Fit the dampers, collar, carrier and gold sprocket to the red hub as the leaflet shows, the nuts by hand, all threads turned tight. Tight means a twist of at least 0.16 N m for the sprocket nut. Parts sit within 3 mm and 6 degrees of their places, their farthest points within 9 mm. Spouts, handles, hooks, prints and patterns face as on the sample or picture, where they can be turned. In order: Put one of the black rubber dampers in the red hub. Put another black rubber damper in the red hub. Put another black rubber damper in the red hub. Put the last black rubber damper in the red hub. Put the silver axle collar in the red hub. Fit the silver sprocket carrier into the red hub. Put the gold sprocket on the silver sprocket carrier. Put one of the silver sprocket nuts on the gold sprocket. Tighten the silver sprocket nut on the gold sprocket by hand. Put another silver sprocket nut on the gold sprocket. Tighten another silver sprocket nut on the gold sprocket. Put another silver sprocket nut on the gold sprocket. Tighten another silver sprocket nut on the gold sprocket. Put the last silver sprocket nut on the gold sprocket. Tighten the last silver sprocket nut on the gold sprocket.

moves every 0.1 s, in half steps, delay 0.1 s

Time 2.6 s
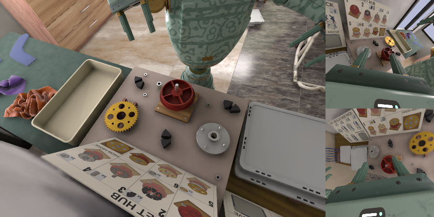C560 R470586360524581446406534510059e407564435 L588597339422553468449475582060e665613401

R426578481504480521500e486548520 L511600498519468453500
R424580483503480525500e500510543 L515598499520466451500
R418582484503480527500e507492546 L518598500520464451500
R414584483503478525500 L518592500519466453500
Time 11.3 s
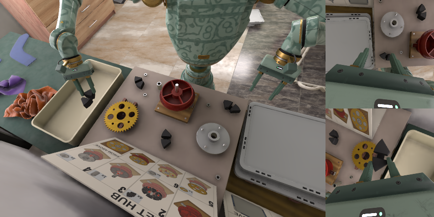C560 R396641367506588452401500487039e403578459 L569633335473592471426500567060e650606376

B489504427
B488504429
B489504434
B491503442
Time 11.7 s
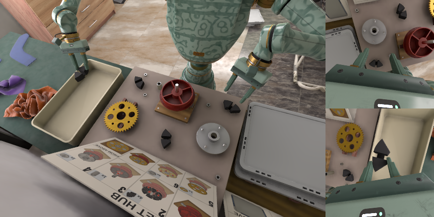C560 R385641399498587452400500506039e410578492 L549633336468592476440500580060e633606359

B492502452
B494501465
B497501479
hold
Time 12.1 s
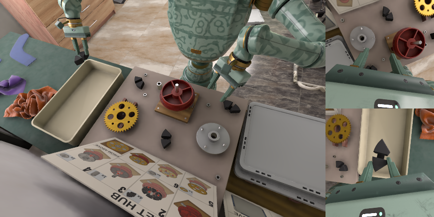C560 R381641420492587452401500517039e416578509 L536633338466592480449500586060e623606352

hold
hold
hold
hold
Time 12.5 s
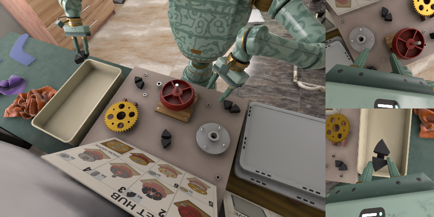C560 R381641420492588452401500517039e416578509 L536633338466592480449500586060e623606352

hold
hold
R502476500 L489492496500502500500
R504450499 L474488489500506502540
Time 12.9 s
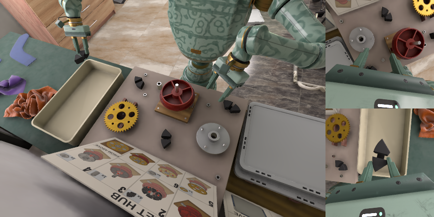C560 R381640419492588452401500517039e416577509 L536633337466592480449500586060e622605351

R520426494500498500500 L447506477499514504540
R542416484 L425532465499520506540
R574434468500498500500 L408548458498526508514
R600464456500496498500 L401554454496530507500
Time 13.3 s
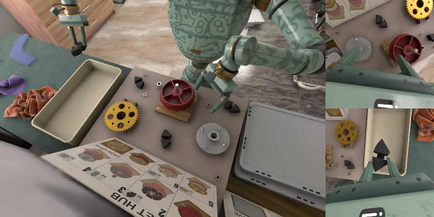C560 R393624414492588453401500516039e418573510 L518640329459590486465498594110e611609349

R614488451 L401556456496532509500
R613498453498496498500e472576464 L402552458496534509500
R589500464e467624459 L423540467496526509500
R556498474498498500500e479620453 L449526478496516507500
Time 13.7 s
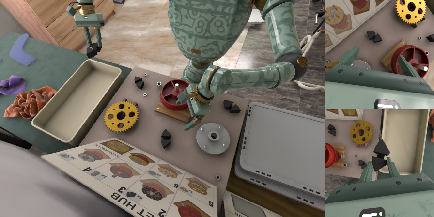C560 R412623406494588452401500514039e413588504 L501649321453588494484498599110e594614349

R549498479 L460520484499514506500
R551500479500498500500 L463520482499512504500
R551500477 L463524481497512504500
R572500467500496500500 L451542478497518506500
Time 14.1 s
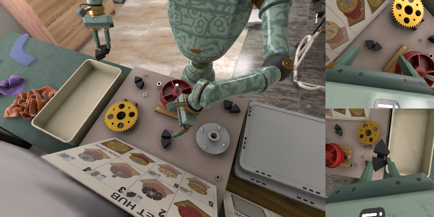C560 R422623402494587452401500513039e411602493 L493654317450586498494499600110e584615350

R600500456500494500500 L441562476498522508500
R616498449 L457570481499520506500
R620498448500496498500 L477566491497516504500
R620498450500494498500 L493548496497508504500
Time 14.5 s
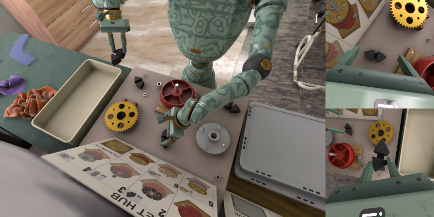C560 R445623391495588452400500510039e410609469 L484668314447585505509499600110e570618354

R619496452498494500500e518478379 L500532500500504502500
R617496452498496500500e522452386 L502516500
R617498452500496498500e532442388
R617498452500494498500e546438391 L500498502
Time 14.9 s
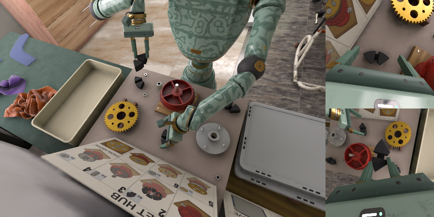C560 R471623380496588452400500507039e416600442 L483672313446584506511500599110e569620355

R617500454e555438399
R617500452498496498500e568442403
R618506450498494498500e577458409
R609528454e581478422
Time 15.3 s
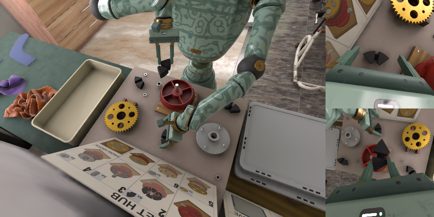C560 R496624369497588452400499504039e431588421 L484673314446584506511500599110e569620355

R600552458500496498500e576492435
R573576470498496498500e555510458
R546594483e533526476
R522592492501498496500e516528489
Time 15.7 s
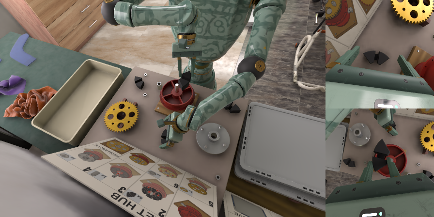C560 R512639362498587451400499502039e444589410 L484673314446584506511500599110e569620355

R509578498501498496500e505526497
R502558500e500520500
R502536502e500512500
R500518502
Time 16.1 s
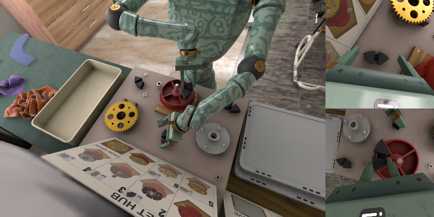C560 R513652362500587451400500501039e445593409 L483673314446584506511500599110e569620355

hold
hold
hold
R502500502
R500504502
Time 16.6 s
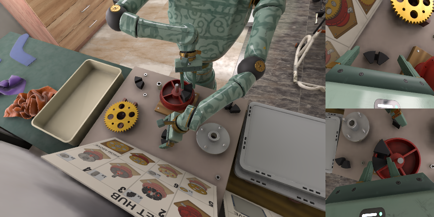C560 R513653362500587452400500501039e445593409 L483673314446584506511500599110e569620355

R497508504
R495510503
R498510502
R500508502
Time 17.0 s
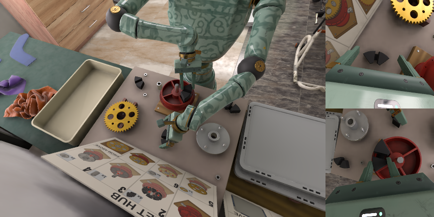C560 R512655362500587452400500501039e444595410 L483673314446584506511500599110e569620355

R502508502
R500510500
R500510500
R500508502e502492498
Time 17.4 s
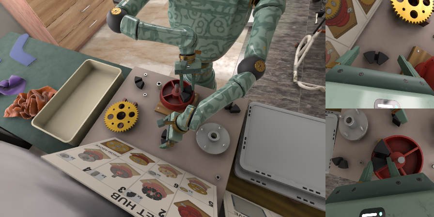C560 R512657362500587451400500501039e444596410 L483672314446584506511500599110e569620355

R500498500e500498500
hold
hold
hold
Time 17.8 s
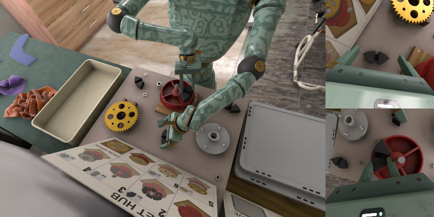C560 R512657362500588452400500501039e445596410 L483673314446584506511500599110e569620355

hold
hold
R500498502500500502510
R500498502500500502508
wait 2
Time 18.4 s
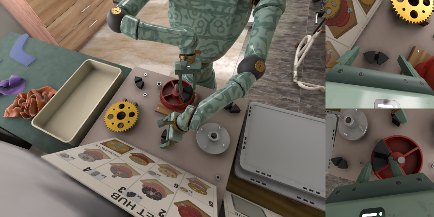C560 R512657362499588452400499501047e445596409 L483672314446584506511500599110e569620355

R502490500
R502474500
R502470500502492500500
R502478498507478504500
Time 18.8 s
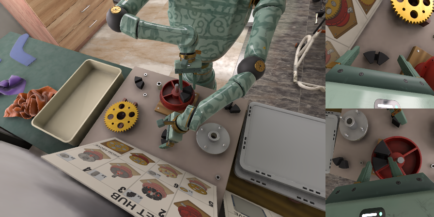C560 R512653362500588452400499498047e444593410 L484673314446584506511500599110e569620355

R501490494515462509483
R502498492522446514500
R502500492525436517500
R502500492527432518500
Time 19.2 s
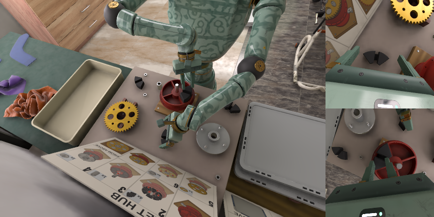C560 R513652361506594467408493462030e445589409 L483673314446584506511500599110e569620355

R502500492527432518500
R500500492527434518500
R499500494526438515500
R499500496520448514500
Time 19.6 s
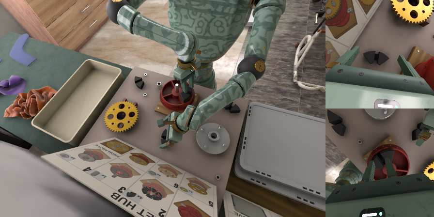C560 R512652359505599491438496422030e453583405 L483673314446584506511500599110e569620355

R499498496514460511500
R498498498511472508500
R500498498506484503500
R500500500502494500500
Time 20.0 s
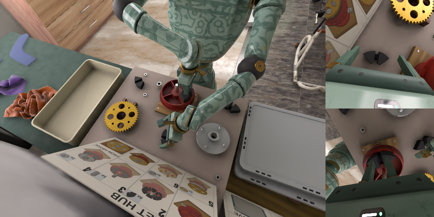C560 R512652358500600500456500410030e458581403 L483673314446584506511500599110e569620355

hold
R500500502
hold
R500504502
R500512502
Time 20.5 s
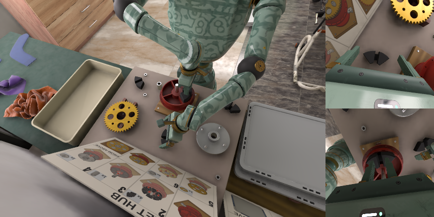C560 R512652358500600500457500410030e458581403 L483673314446584506511500599110e569620355

R500520502
R500522500
R500522500
R500524502
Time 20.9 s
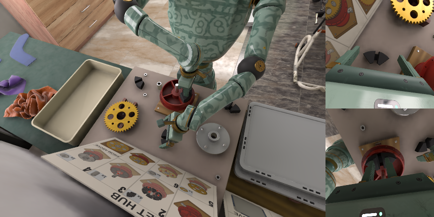C560 R512656358500600500457500410030e458584403 L484672314446584506511500599110e569620355

R500528500
R500528500
R500526502
R500526502
